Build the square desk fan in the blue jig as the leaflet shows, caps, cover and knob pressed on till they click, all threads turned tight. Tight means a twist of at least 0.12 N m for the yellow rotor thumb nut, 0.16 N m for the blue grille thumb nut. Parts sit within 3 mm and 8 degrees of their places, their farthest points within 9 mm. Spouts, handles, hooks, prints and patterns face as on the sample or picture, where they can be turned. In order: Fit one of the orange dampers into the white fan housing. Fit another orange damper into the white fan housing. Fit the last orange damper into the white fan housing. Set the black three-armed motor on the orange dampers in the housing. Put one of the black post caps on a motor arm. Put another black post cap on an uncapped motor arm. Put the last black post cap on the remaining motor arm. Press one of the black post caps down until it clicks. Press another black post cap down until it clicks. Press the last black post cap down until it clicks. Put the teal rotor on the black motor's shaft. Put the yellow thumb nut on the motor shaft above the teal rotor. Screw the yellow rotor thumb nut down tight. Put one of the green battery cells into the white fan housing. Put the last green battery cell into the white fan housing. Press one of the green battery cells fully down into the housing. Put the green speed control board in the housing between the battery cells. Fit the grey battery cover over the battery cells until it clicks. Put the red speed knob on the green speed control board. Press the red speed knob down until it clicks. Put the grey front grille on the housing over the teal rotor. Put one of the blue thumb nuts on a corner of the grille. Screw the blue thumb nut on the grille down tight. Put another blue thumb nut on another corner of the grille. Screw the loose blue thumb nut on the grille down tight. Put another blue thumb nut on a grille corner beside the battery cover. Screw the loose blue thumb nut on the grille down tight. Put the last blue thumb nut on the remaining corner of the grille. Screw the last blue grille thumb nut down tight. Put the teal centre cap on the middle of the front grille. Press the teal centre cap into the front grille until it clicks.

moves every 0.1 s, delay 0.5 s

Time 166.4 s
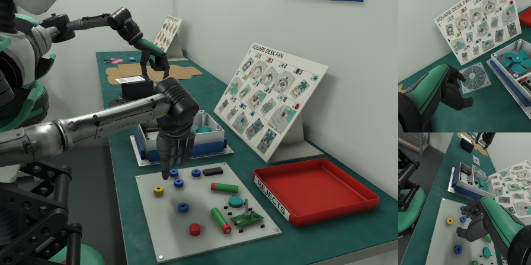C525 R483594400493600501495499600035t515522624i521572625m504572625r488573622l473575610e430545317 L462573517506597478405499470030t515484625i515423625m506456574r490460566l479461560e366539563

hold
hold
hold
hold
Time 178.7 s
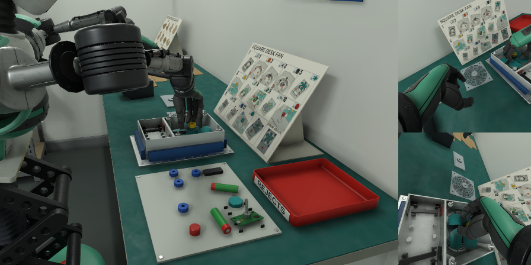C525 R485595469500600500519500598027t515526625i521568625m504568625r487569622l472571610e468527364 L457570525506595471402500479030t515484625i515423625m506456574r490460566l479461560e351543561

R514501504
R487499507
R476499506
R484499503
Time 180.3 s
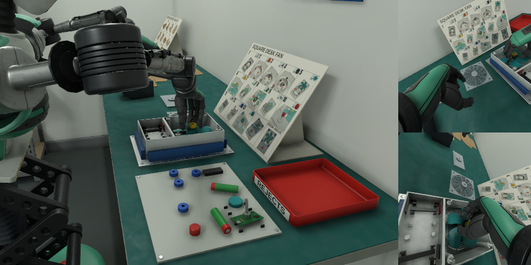C525 R486595468499600500519500598027t515526625i521568625m504568625r487569622l472571610e468526364 L457570525506595471402500479030t515484625i515423625m506456574r490460566l479461560e351543561

R513499505
R482500510
R461499511
R453499507e495482498
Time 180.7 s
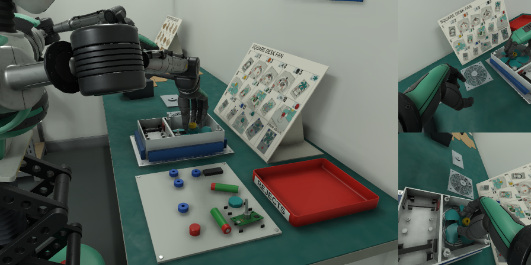C525 R495595465499600500519500598029t515526625i521569626m504570626r487569622l472571610e468528362 L457570525506595471402500478030t515484625i515423625m506456574r490460566l479461560e351543561

R465500499e495487495
R489500492e497497493
R518501489e500507494
R541500489
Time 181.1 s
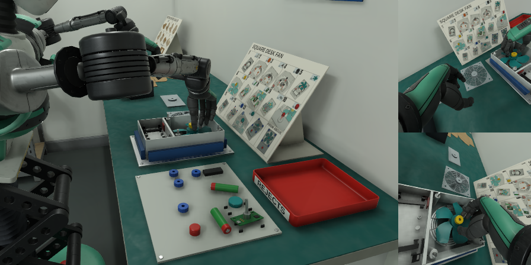C525 R496595468499600500519500598027t515526625i521568625m504568625r487569622l472571610e470530365 L457570525506595471402500479030t515484625i515423625m506456574r490460566l479461560e352543561

R548500493
R538501498
R513500505
R482499511
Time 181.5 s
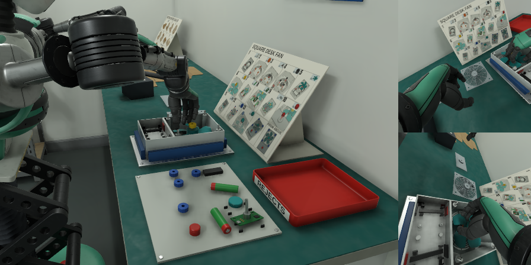C525 R486595467499600500519500598027t515526625i521568625m504568625r487569622l472571610e468526363 L457570525506595471402500479030t515484625i515423625m506456574r490460566l479461560e351543561

R461499511e497485502
R453499506e495481499
R466499499
R489501492
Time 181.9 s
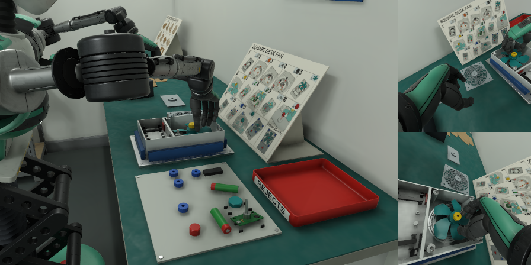C525 R502595465499600500519500598027t515526625i521568626m504568625r487569622l472571610e469531364 L457570525506595471402500479030t515484625i515423625m506456574r490460566l479461560e351543561

R518500489
R541500489
R547500493
R538501498
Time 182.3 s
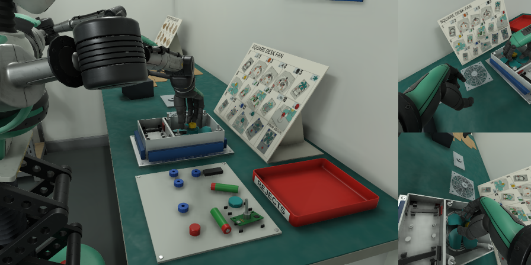C525 R487595469499600500519500598027t515526625i521568625m504568625r487569622l472571610e469526365 L457570525506595471402500479030t515484625i515423625m506456574r490460566l479461560e351543561

R513500505
R483500511e500491507
R461499511e497483504
R453499506
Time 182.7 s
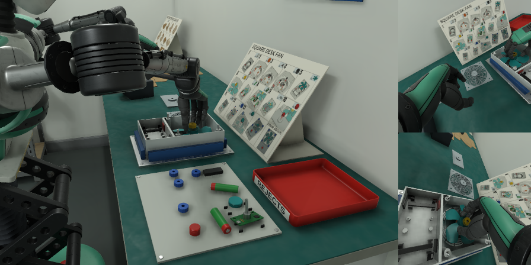C525 R495595465499600500519500598029t515526625i521569626m504571626r487569622l472571610e468528362 L457570525506595471402500478030t515484625i515423625m506456574r490460566l479461560e351543561

R465499499
R490500492
R518501489
R541500490
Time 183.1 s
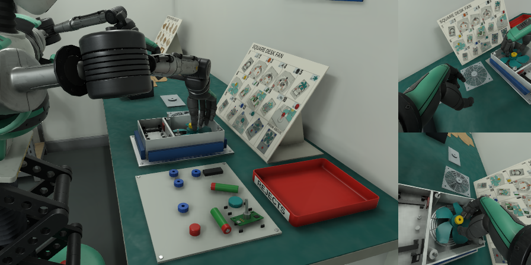C525 R497595468499600500519500598027t515526625i521568625m504568625r487569622l472571610e470530365 L457570525506595471402500479030t515484625i515423625m506456574r490460566l479461560e351543561

R547501493
R538501498e505508510
R513500505
R483499511
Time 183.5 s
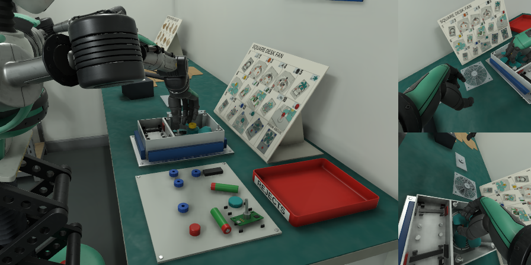C525 R486595467499600500519500598027t515526625i521568625m504568625r488569622l472571610e468525363 L457570525506595471402500479030t515484625i515423625m506456574r490460566l479461560e351542561

R461498511
R452499506e495483497
R465500499
R490500493
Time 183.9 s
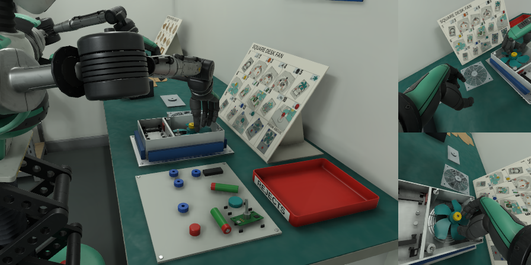C525 R502595465499600500519500598027t515526625i521568626m504568625r487569622l472571610e469530364 L457570525506595471402500479030t515484625i515423625m506456574r490460566l479461560e351543561

R518500489
R541500489
R547500493
R538501498
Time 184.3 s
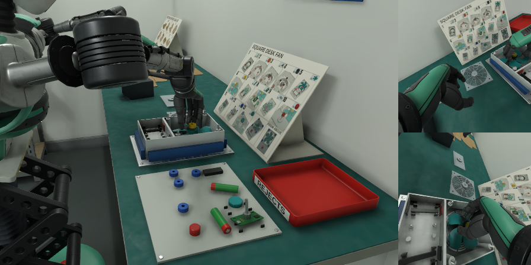C525 R487595469500600500519500598027t515526625i521568625m504568625r487569622l472571610e469526365 L457570525506595471402500479030t515484625i515423625m506456574r490460566l479461560e351543561

R513500505e503500510
R482500511e500490508
R461499511e497485502
R452499506e495484498
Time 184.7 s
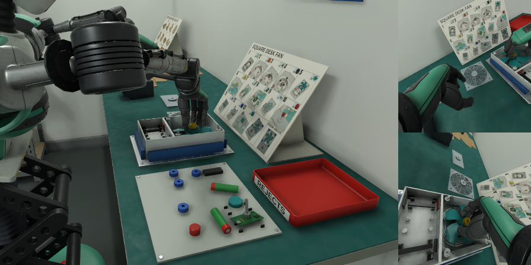C525 R495595465499600500519500598029t515526625i521569626m504570626r487569622l472571610e468527363 L457570525506595471402500479030t515484625i515423625m506456574r490460566l479461560e351543561

R466499499e496489495
R490499492e497496493
R518501489
R541501489 L501500500
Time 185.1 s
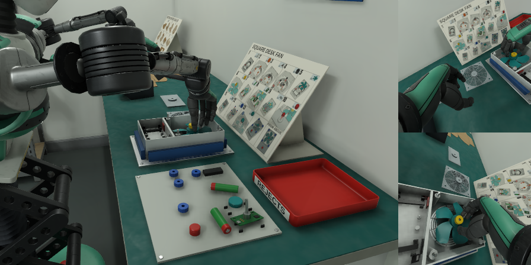C525 R497596468499600500519500598027t515526625i521568625m504568625r487569622l472571610e470529366 L457570525506595471402500479030t515484625i515423625m506456574r490460566l479461560e352543561

R547501493
R538501498
R514500504
R487499507e500492506
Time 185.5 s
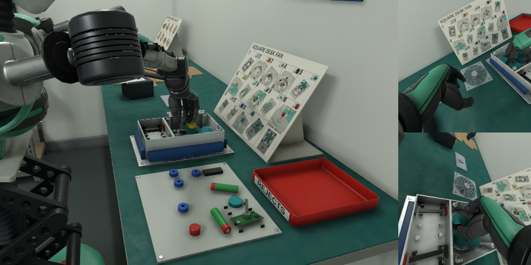C525 R488595466499600500519500598027t515526625i521568625m504568625r488571622l472571610e468525363 L457570525506595471402500479030t515484625i515423625m506456574r490460566l479461560e351543561

R476499506
R484499503
hold
R500500500
